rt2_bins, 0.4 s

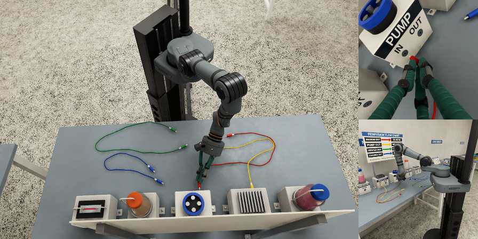R 504 -379 57, 23 -75 -62, -92 -38 12, 10. Base. Camera 668 -635 1122, -37 35 -86, 74 67 -5

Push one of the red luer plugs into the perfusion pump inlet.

0 131 124 127 129 128 129 254 128 128 128
